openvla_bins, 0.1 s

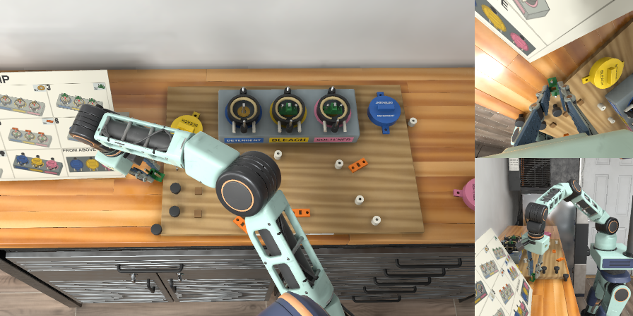R -217 31 1287, 26 34 90, 44 -88 21, 21. Base. Camera 1239, 1 -42 -91

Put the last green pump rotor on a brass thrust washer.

134 123 126 126 124 126 20 128 128 128
